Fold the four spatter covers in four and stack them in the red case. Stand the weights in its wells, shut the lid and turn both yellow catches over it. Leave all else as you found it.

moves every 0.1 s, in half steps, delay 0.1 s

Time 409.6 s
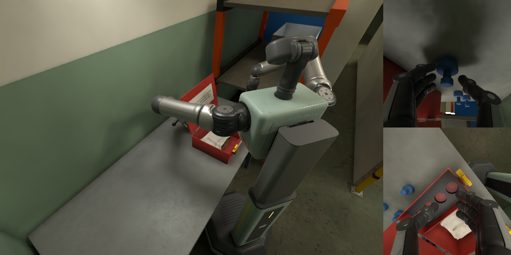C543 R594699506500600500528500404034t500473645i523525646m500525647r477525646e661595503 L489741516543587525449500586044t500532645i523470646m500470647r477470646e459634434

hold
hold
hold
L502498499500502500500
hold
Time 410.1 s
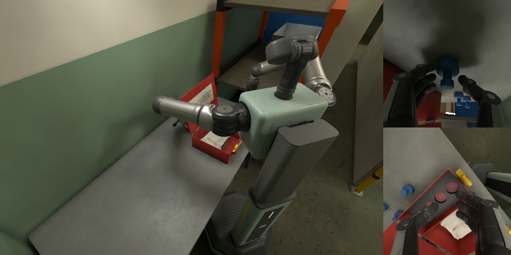C543 R594699506500600500528500404034t500473645i523525646m500525647r477525646e661595503 L489742516543587525449500586044t500532645i523470646m500470647r477470646e459634435

L502500499
L501502497
L503502497
L501502497
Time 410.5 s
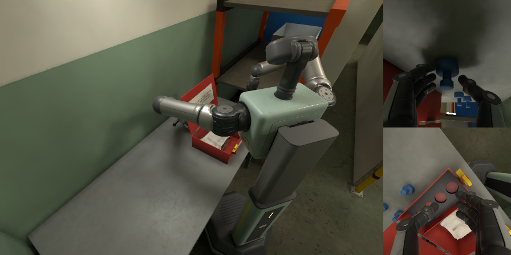C543 R594699506500600500528500404034t500473645i523525646m500525647r477525646e661595503 L489742516543587525450500586044t500532645i523470646m500470647r477470646e459634435

hold
hold
hold
Lt500493501m500504501
Lt500486498m500510498
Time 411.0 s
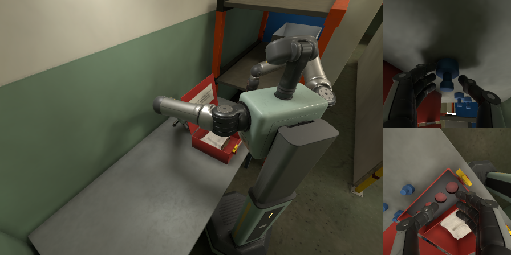C543 R594699506500600500528500404034t500473645i523525646m500525647r477525646e661595503 L489743516543587525450500586043t500531645i523470646m500470647r477470646e460635435

Lt500486498m500510498
Lt500486497m500510497
Lt500487497m500510497
hold
hold
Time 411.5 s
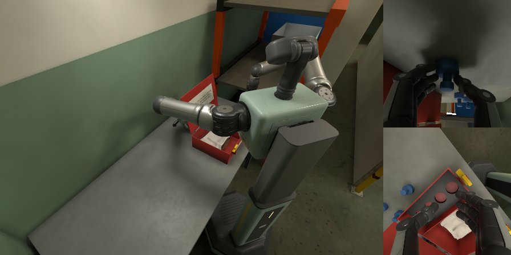C543 R594699506500600500528500404034t500473645i523525646m500525647r477525646e661595503 L489743516543587525450500586029t500521645i523470646m500475646r477470646e460634435

L503498497
Lm500512496
hold
Lt500490497
hold
Lt500508500m500493500
Lt500510500
Lt500509499
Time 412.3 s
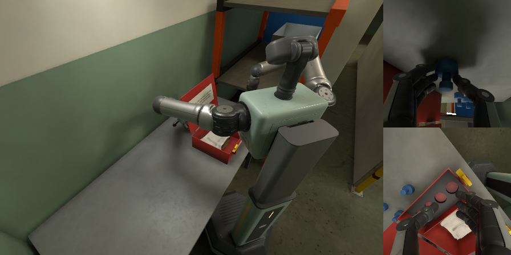C543 R594699506500600500528500404034t500473645i523525646m500525647r477525646e661595503 L489743516543587525450500586035t500523645i523470646m500471646r477470646e459635435

Lt500508500m500495500
Lt500502500m500499500
Lt500500501m500501500
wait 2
Lt500499500
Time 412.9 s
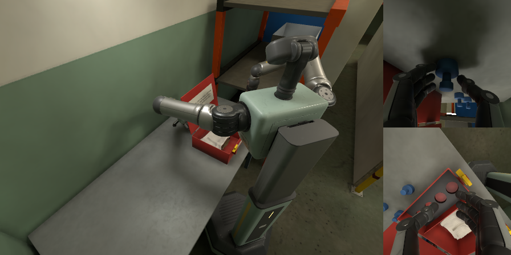C543 R594699506500600500528500404034t500473645i523525646m500525647r477525646e661595503 L489743516543587525450500586043t500528645i523470646m500468646r477470646e460635435

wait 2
L504496498501500502500
L504494498
L503494497
L503494497
hold
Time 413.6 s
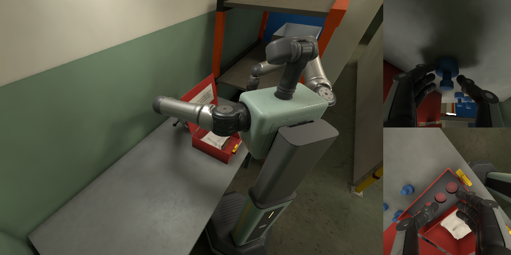C543 R594699506500600500528500404034t500473645i523525646m500525647r477525646e661595503 L489742516543587525450500586042t500528645i523470646m500468646r477470646e459634434

hold
hold
Lt500492501m500504501
Lt500486497m500510498
Lt500486497m500510498
